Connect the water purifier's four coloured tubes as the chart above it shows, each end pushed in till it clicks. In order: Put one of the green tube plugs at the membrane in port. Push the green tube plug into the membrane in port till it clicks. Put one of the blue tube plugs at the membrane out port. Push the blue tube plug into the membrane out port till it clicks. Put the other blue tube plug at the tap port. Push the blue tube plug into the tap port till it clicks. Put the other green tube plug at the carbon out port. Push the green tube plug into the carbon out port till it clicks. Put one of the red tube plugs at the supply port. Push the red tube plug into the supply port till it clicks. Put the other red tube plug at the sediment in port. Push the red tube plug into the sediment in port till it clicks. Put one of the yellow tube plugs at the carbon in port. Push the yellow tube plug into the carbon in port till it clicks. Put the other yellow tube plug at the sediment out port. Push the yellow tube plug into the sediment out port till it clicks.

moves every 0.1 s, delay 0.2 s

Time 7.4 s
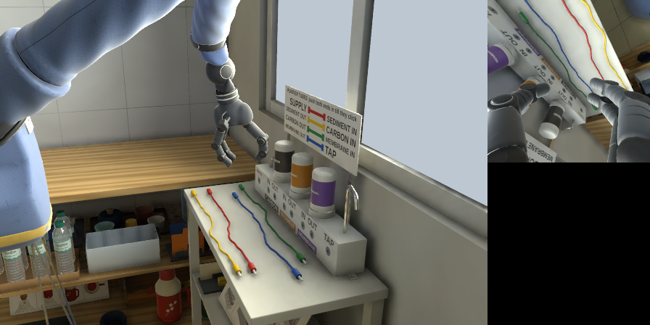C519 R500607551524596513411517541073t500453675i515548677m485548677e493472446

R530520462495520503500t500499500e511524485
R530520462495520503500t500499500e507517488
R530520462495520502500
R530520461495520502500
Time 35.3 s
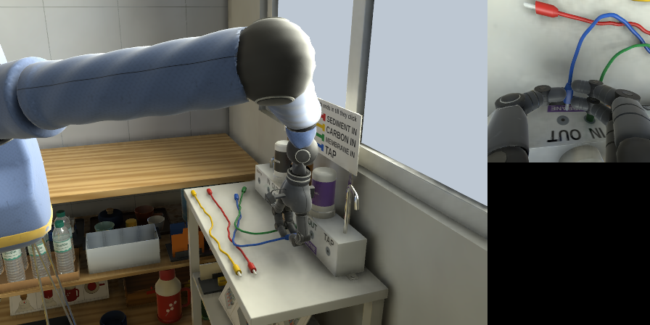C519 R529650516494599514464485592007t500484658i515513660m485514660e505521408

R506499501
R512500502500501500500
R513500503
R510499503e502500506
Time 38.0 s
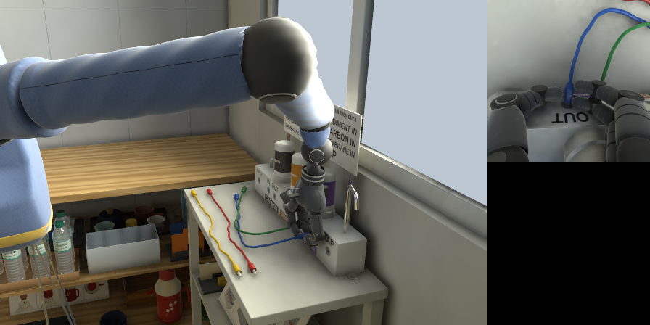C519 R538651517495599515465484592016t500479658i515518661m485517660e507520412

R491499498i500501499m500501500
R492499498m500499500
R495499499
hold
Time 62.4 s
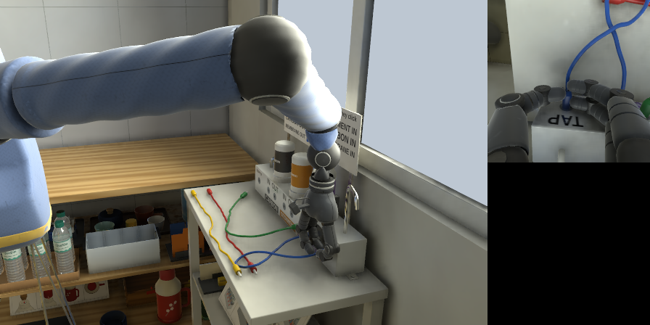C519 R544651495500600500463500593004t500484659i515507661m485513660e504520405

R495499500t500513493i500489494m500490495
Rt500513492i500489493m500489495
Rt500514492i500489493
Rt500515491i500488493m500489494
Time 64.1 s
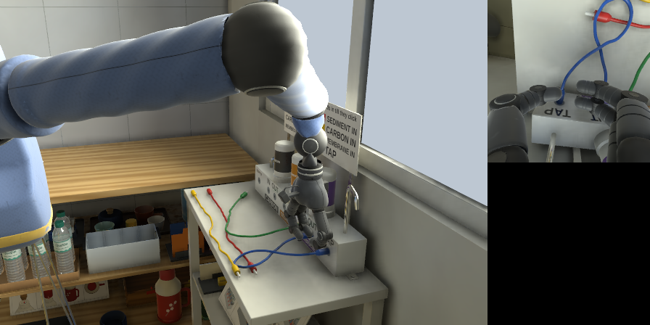C519 R537640498505600503456500590021t500477659i515521660m485521660e501515400

R470494548503491494500
R470496550503491493500
R471496548503491493500e510497534
R471495549504491493500e509496536
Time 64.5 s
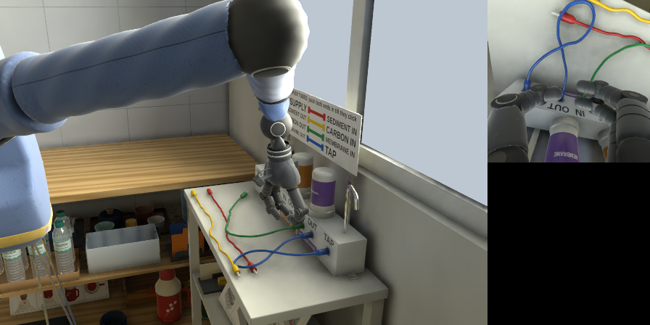C519 R525635516515598508445501583020t500478659i515521660m485521661e503511407

R471496549504492493500e508496537
R472497550504491494500e507498541
R476498552502491496500e506497547
R480498553500491499500e505498551
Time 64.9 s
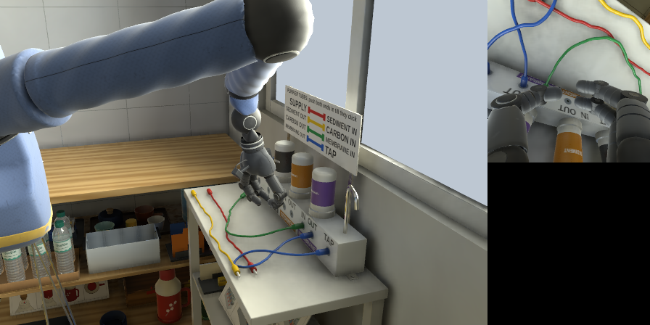C519 R513634538524596515435504576020t500478659i515521660m485521661e507508425

R484499554497491502500e503499555
R487499555495491504500e501501557
R488499556495491506500e498503558
R489500556495491506500e496504557
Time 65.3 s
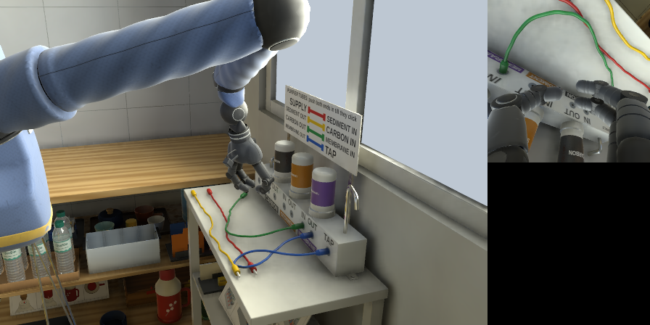C519 R505634562522596516425506566020t500478659i515521660m485521661e509505449

R490499557495490505500e493504560
R490500557494490505500e490505561
R489504555494491505500e487508561
R490509553495491505500e485512560
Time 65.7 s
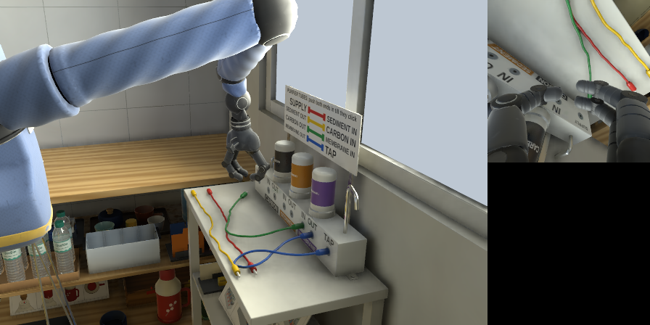C519 R501634587511599510416504554020t500478659i515521660m485521661e507506477

R493517541496492504500
R495524527496494504500
R497525512497496503500
R498519504499497501500
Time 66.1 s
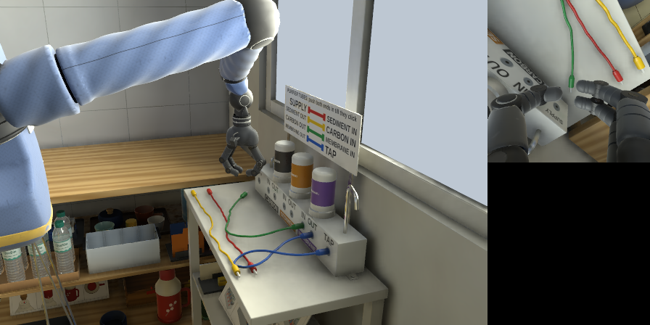C519 R497641607502600502410501543020t500478659i515521660m485521661e500510502

R499510500500498500500
R499502500
hold
hold
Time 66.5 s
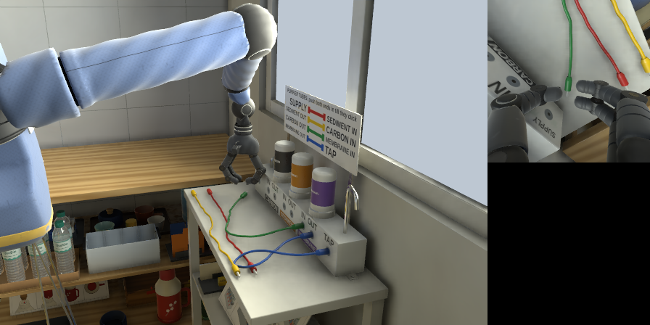C519 R497648609500600500408500539020t500478659i515521660m485521661e499516509

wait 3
R499499500
hold
hold
R499505500
R499511501500501500500
R499515502500502500500
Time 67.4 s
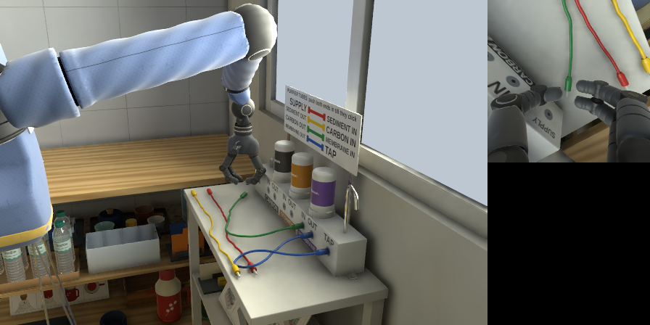C519 R497648609500600500408500539020t500478659i515521660m485521661e500517509

R499516502500503500500
R499515501e499511507
R499514500
R499511501
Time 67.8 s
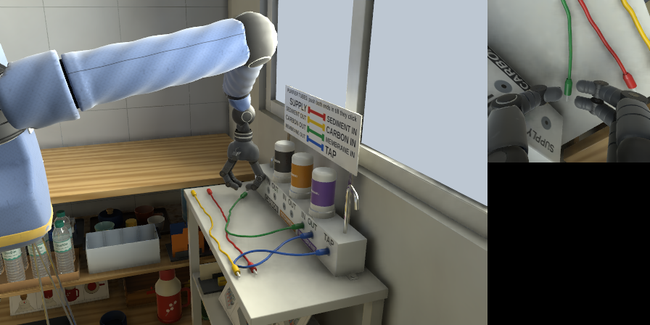C519 R497654609500600500409500541020t500478659i515521660m485521661e500521510

R499508500
R499505500
R499504500
hold
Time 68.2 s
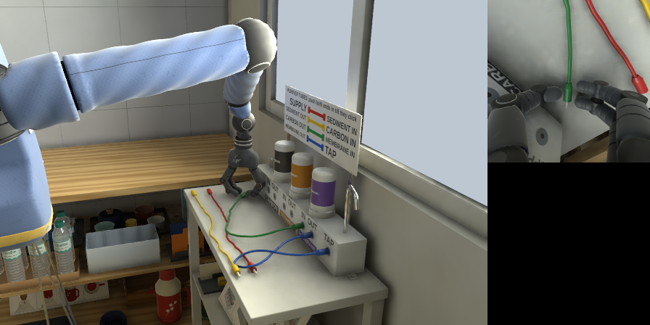C519 R497660609500600500409500542020t500478659i515521660m485521661e500524512

hold
hold
Rt500505500i500495500m500494500
R499498500
Ri500495500m500494500
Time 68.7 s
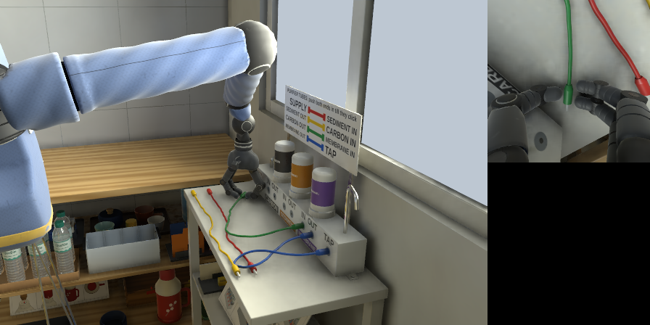C519 R497661609500600500409500542020t500478659i515521660m485521661e500525512

Rt500503500i500495500m500494500
Rt500498500i500495500m500500499
Rt500499499i500499499m500499499
Rt500504497i500497498m500496498
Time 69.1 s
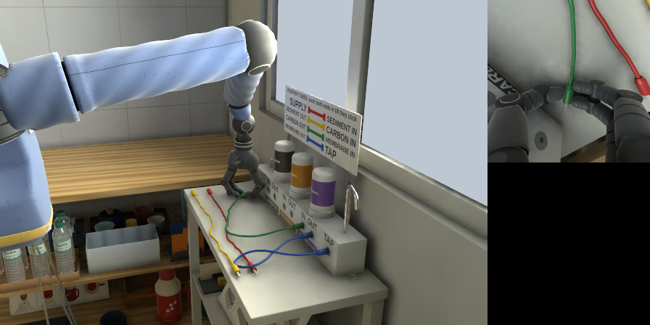C519 R497661609500600500409500542010t500482659i515515660m485515661e500525512

Rt500510494i500495496m500492496
Rt500509495i500495497
R499498501t500508496i500494497
R499493501500502500500m500493497
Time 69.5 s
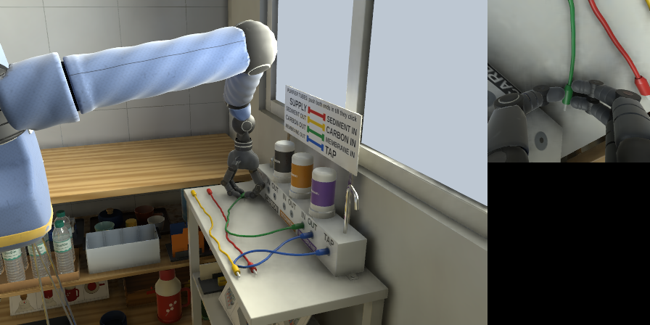C519 R497661609500600500409500542008t500483658i515513659m485513660e500525512

R499487500500504500500
R499481500500505499500
R499475500499507499500
R499468500499509500500
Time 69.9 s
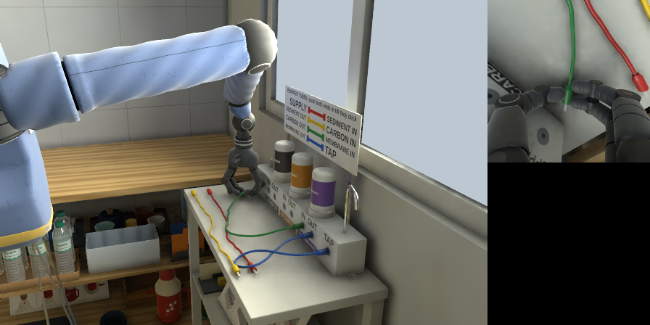C519 R497659609500600500410499545008t500483658i515513659m485513660e500524511

R498464499500510501500e499483494
R497460492500512500500t500508496m500492496
R496458483499514500500t500509496i500493497
R494469469499515501500m500491496
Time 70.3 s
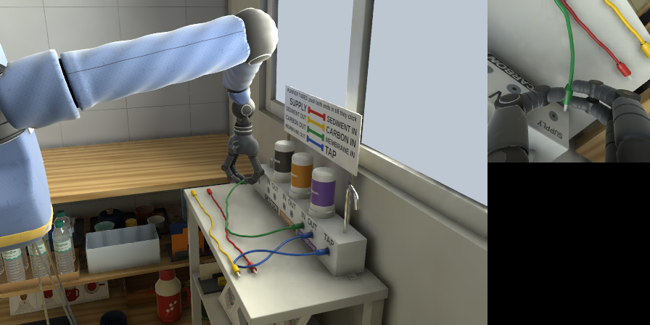C519 R497646609500600500417500556008t500483658i515513660m485513660e500517508

R492482458500515501500t500510494i500492496m500490495
R491494452500515500500t500511494i500491495e514498456
R492501452499515500500i500490495m500489495e512501460
R497510455499515501500e512509462
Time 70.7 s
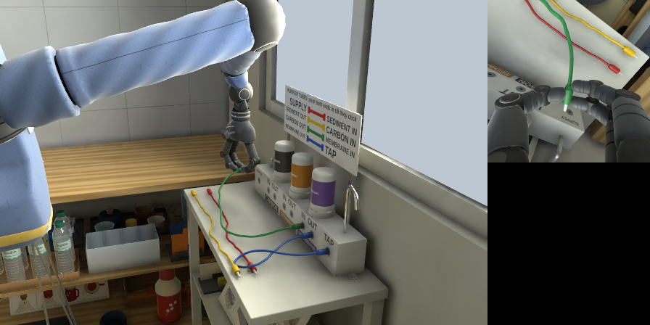C519 R494633594500600501433499575007t500484658i515513660m485513660e505510488

R504519461499515501500
R514527478499514501500
R521531496499513501500
R523528505499510500500
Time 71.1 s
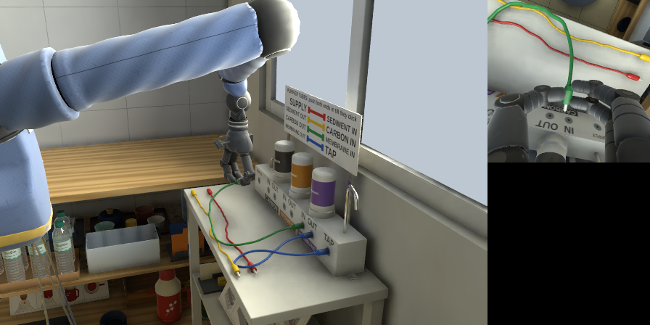C519 R495639576500600501452499588007t500484658i515513660m485513660e510516475

R520520507499506500500
R516510506e500508507
R513503505
R507499503
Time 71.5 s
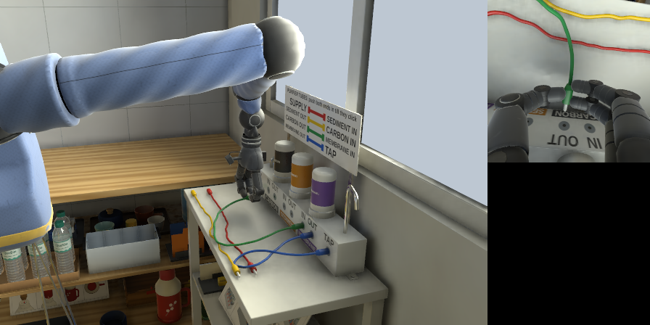C519 R505650577499600499464500593007t500484658i515513660m485513660e511523478

R502499501
hold
R499498500500500499500
hold
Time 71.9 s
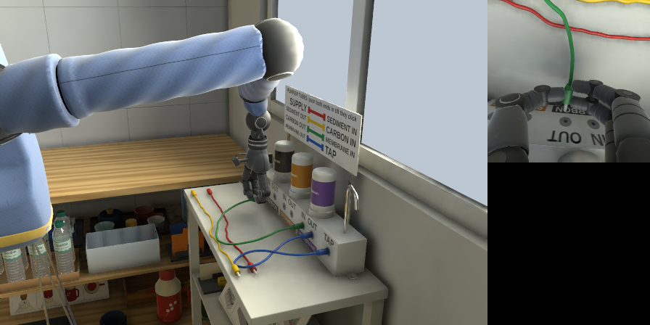C519 R508650578499600499464500593007t500484658i515513660m485513660e511523478

R500499501
R505499504500498500500
R510499506500496500500
R511499506
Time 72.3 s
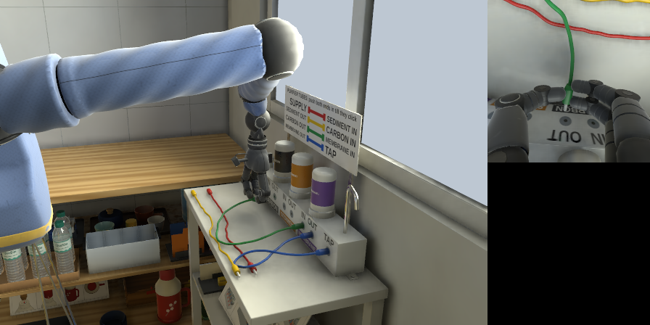C519 R508650578500600499463500593007t500484658i515513660m485513660e510523479

R510499505
R507499503
R506499502
R503498502501500499500
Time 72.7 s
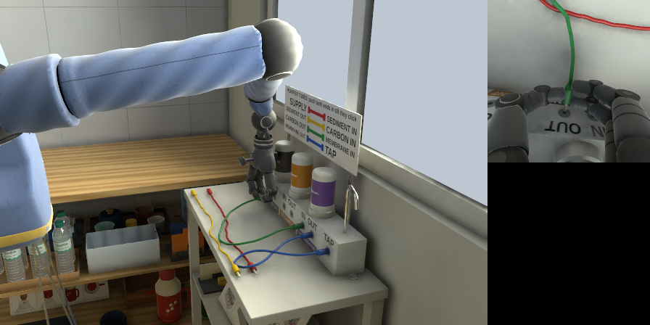C519 R513651581499600499460500592007t500484658i515513660m485513660e510523480

R500498501
hold
hold
hold
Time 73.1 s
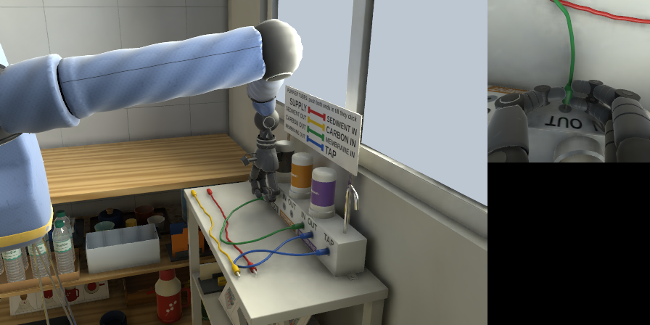C519 R515651581500600500460500592007t500484659i515513660m485513660e510524480

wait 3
R502498502t500515491i500488493m500486492
R505498503t500516491i500487493
R505498502i500486492m500485491
R504498502
hold
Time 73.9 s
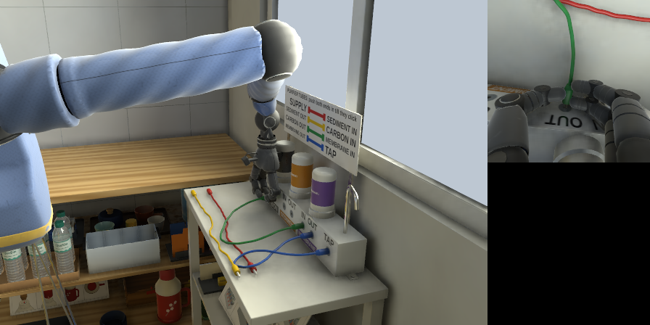C519 R516651582500600500460500592007t500484659i515513660m485512660e510524481

hold
R500498501t500513493i500489494m500489494
R498498500t500504498i500496498m500496498
R496498499t500499500i500501500m500501500
R493498499t500498500i500502500m500502500e499498503
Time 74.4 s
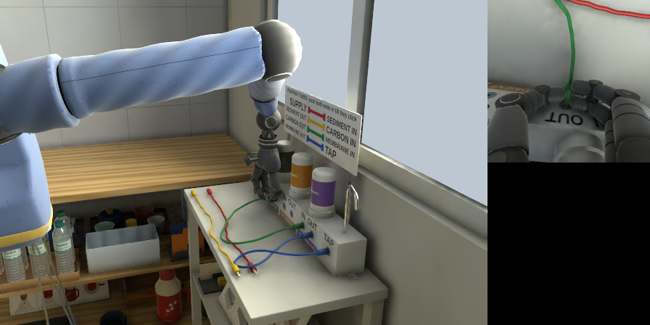C519 R516651582500600500460500592007t500484659i515513660m485512660e510524481

R490499498t500496500i500504500m500503500
R491499498t500496500i500505500m500504500
R495499498i500504500m500505500
Rt500499500
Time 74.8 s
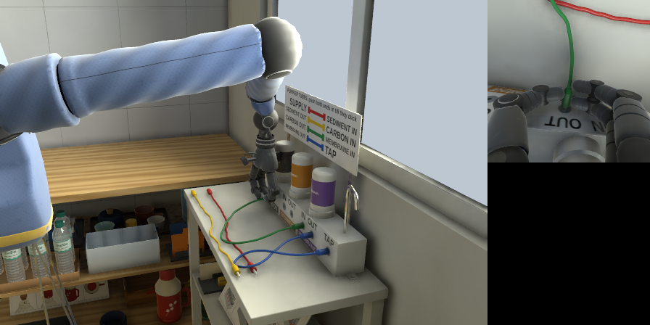C519 R514651581500600500460500592012t500481659i515516660m485515661e510523480

hold
Rt500501500
Rt500506500i500495500m500495500
hold
Rt500505500i500495500m500494500
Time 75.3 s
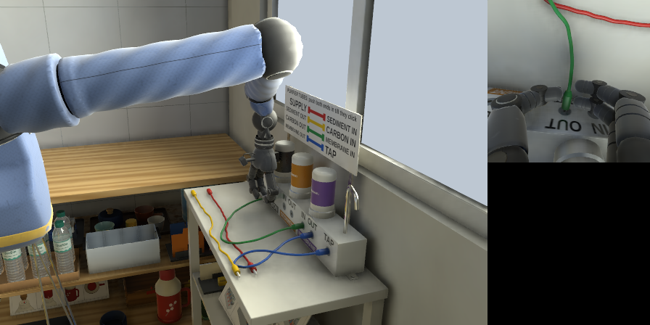C519 R513651581500600500460500592018t500479659i515519660m485519661e510523480

Rt500499500i500494500m500494500
Rm500499499
Rt500499499i500494500
Rt500504498i500498499m500496498
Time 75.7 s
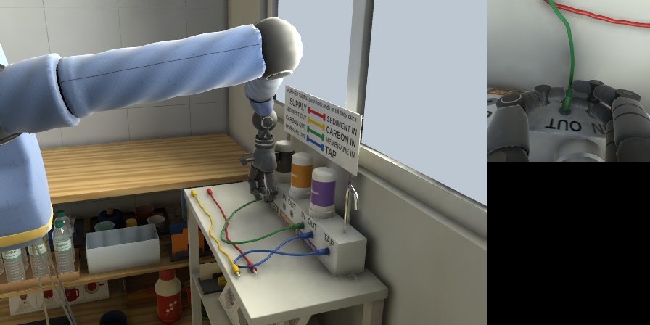C519 R513651581500600500460500592008t500483660i515513661m485514661e510523480

Rt500505497i500498498m500495498
Rt500506497m500495498
Rt500506497i500497498m500494498
Ri500497498
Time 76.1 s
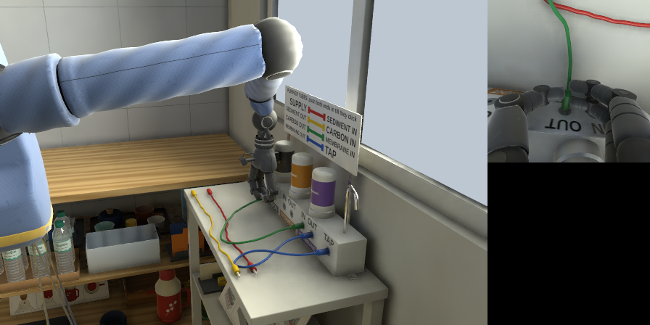C519 R513651581500600500460500592006t500483659i515509660m485513660e510523480

Rt500507497
R499499501t500508496i500496497m500493497
R502499502
R505499503t500509495i500495497m500492496
R507499503m500492496
R507499503i500495497m500491496
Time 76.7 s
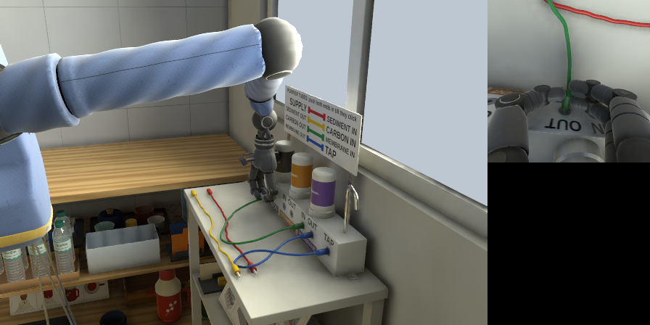C519 R514651581500600500460500592005t500483659i515509659m485513660e510523480

R507499503t500510494i500494497
R508499503
hold
Rt500511493i500493496m500490495
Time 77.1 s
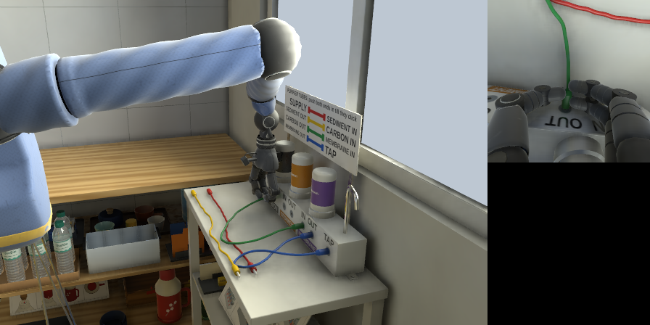C519 R515651581500600500460500592005t500484659i515509659m485513660e510523481

R502498502500500500500
R499498501
R497499500t500512493i500492496m500489495
R496499500
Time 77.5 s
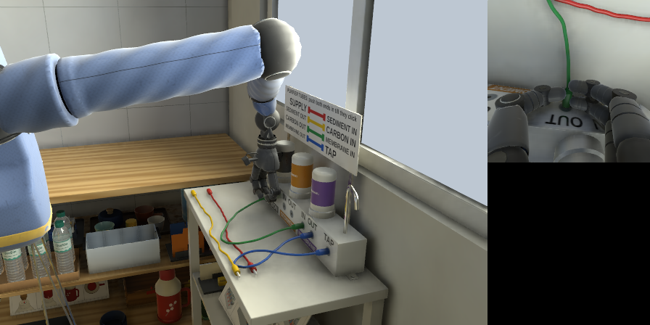C519 R515651581500600500460500592005t500484659i515509659m485513660e510523481

R496498500t500513492i500492495m500488494
hold
Rt500515492i500491495m500487494
hold
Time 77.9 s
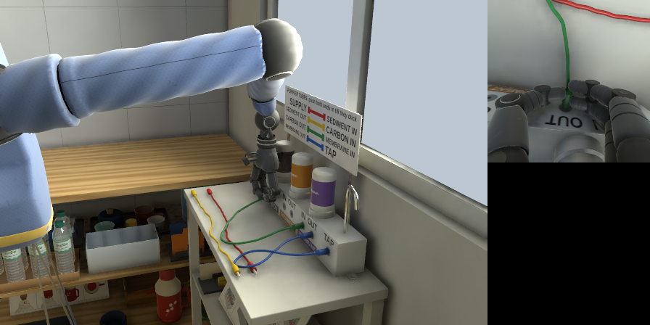C519 R515651581500600500460500592004t500484659i515508659m485512661e510523480

R497499500t500515491m500487493
Rt500510493i500495496m500491495
R498499501t500502497i500504499m500500497
R497499500t500496499i500510500m500506499
R496499500t500495500i500510501m500507500
R496499500i500508501m500507501
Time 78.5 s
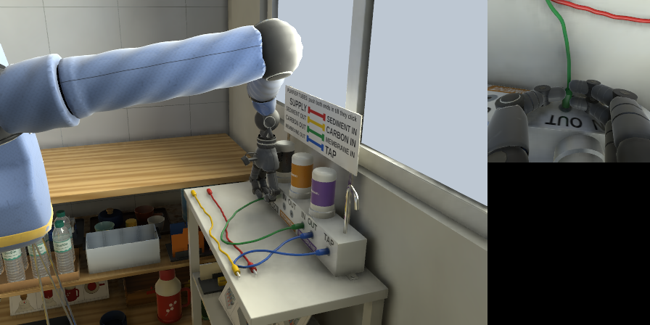C519 R515650581500600500460500592006t500483659i515511659m485513660e510523480

R496499499t500498500i500503500m500503500
Ri500501500
Rm500499500
hold
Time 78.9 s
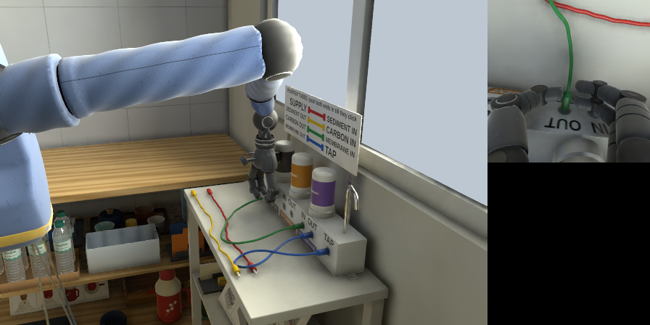C519 R514651581500600500460500592018t500479658i515519660m485520660e510523480

Rt500501500
Rt500504500i500496500m500496500
Rt500505500i500495500m500495500
Ri500495500m500495500
Rt500504500i500495500m500495500
Rt500498500i500495500m500495500
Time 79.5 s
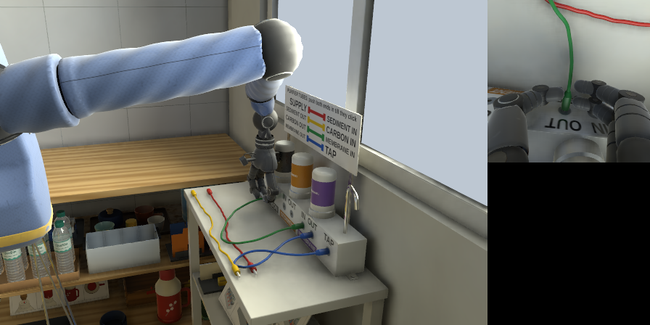C519 R514651581500600500460500592012t500482658i515516660m485516660e510523480

Ri500495500m500500499
Ri500495500m500501499
Rt500504498i500499499m500497498
Rt500510495i500495496m500491496
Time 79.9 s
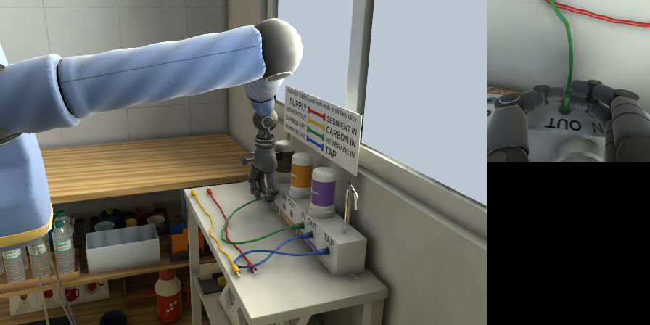C519 R514650581500600500460500592008t500482659i515511660m485513661e510523480

Rt500516492i500491494m500487494
Rt500517490i500489493m500486493
Ri500489494m500485493
Rt500517489
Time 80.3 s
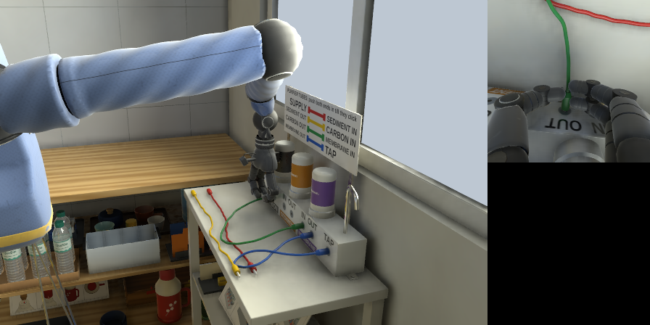C519 R514651581500600500460500592005t500483659i515508659m485513659e510523480

Ri500490494
R499499501t500518489m500484492
R502499502
R504499502
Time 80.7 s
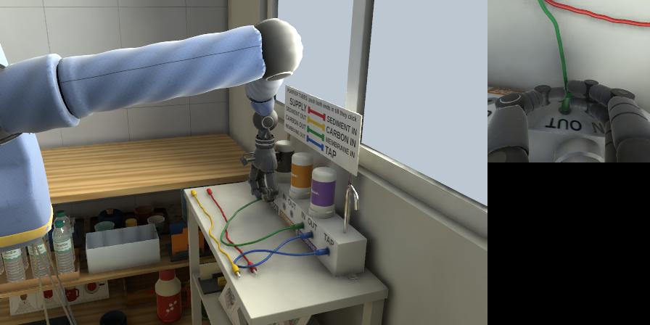C519 R514650581500600500461500592003t500484659i515506658m485512660e510523480

R506499503
R508499504
R508499504
R507498503
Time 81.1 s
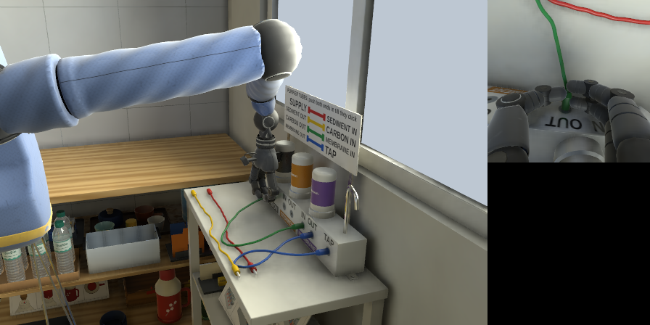C519 R515651581500600500460500592002t500485659i515505658m485512660e510524480

hold
hold
R504499503
R500499501
R498499501
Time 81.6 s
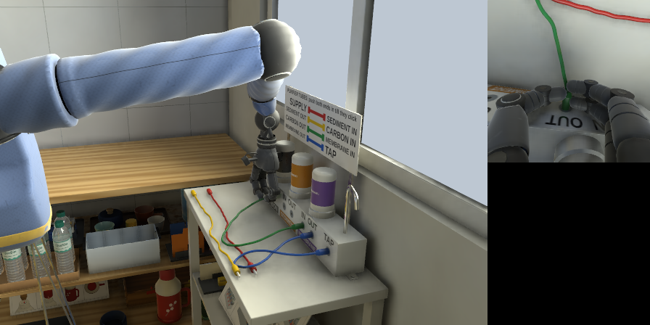C519 R515651581500600500460500592002t500485659i515506658m485512660e510524481

R497499500
hold
R497498500
hold
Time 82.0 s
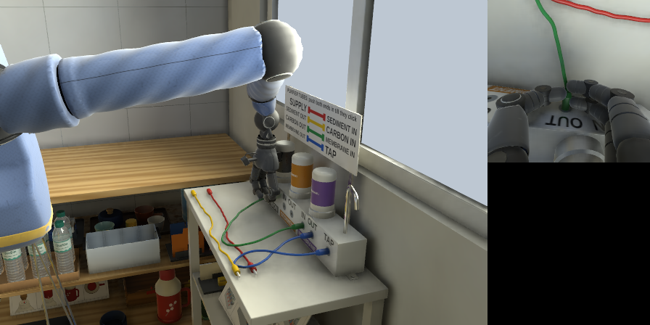C519 R515651581500600500461500592002t500485659i515506658m485512660e510524480

hold
Ri500490494m500484492
R497497501t500512492i500496497m500489495
R497496501t500502496i500507500m500500498
R497494500500499500500t500495499i500514502m500508500e499496502
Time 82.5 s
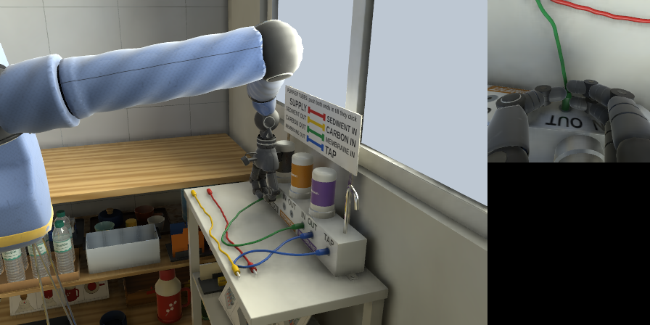C519 R515650581500600500460500592002t500485660i515506658m485512660e510524480

R494488499501495498500t500494499i500514501m500509500
R489480499502491496500t500494499m500508500
R481474502504486493500t500497500i500504500m500503500
R474470507506482491500
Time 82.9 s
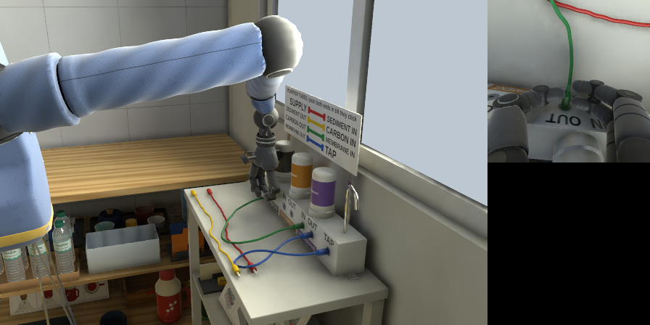C519 R513647581502600501456500590017t500479659i515519660m485519660e510519478

R467474516506479491500e495480499
R463482525507478491500e494485509
R461490531507477490500e494491516
R462494532506477491500e495496519
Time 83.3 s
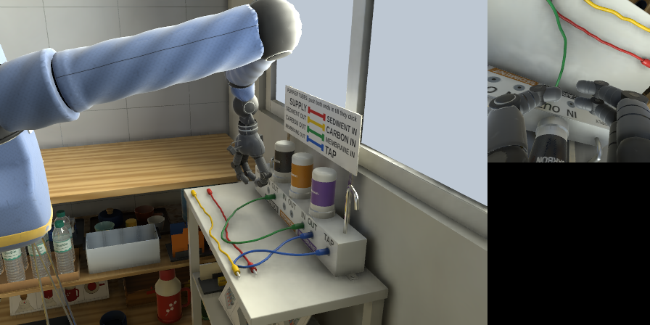C519 R504637585512599510436500576021t500477658i515521660m485521660e508511477

R463496533502478495500e493498526
R465497533498478499500e490498533
R466499533494477501500e487498539
R467501532490477503500e483498546
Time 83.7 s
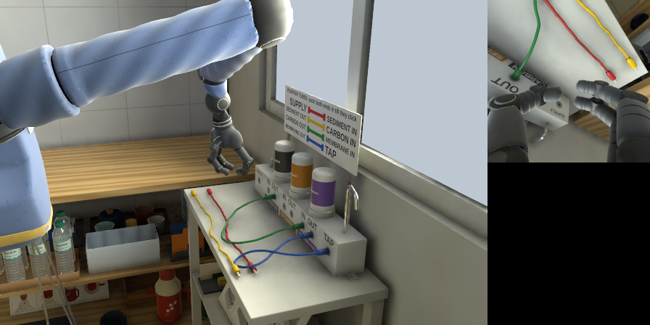C519 R488634599518596522414504550021t500477658i515521660m485521660e505507487

R468507532489478504500e480503552
R470513530489478504500e479507551
R478521522490480504500e481512545
R486525513492484503500
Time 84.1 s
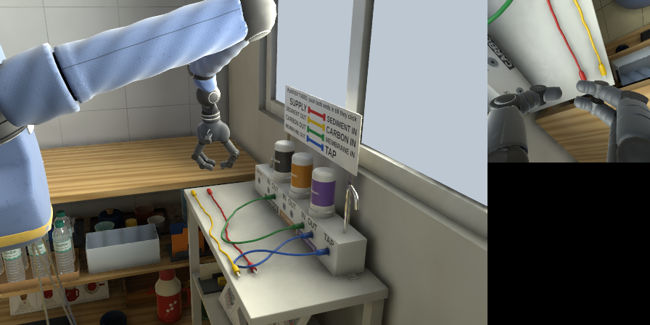C519 R473636613508599514402505517021t500477658i515521660m485521660e497506507

R494522506494488502500
R498515502496491501500
R499508500
hold
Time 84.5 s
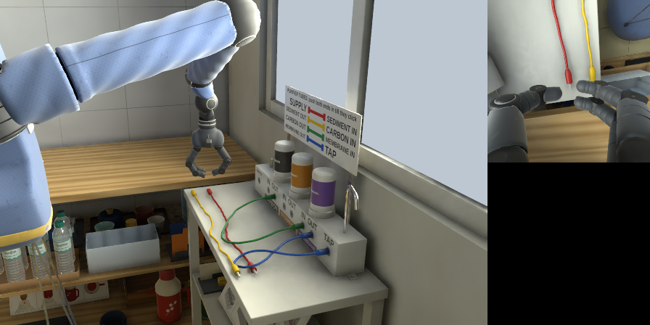C519 R467646620500600501401500490021t500477658i515521660m485521660e490512524

R499499500500500500500
hold
hold
hold
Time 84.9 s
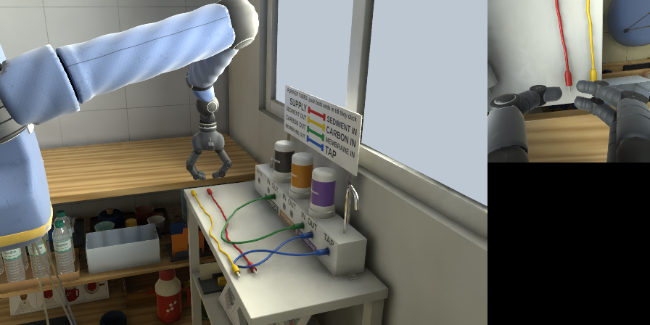C519 R467648619500600500401500487021t500477658i515521660m485521660e490512524

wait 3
R499500501
hold
R499499500
hold
R499502499500498500500
R499507497500495500500
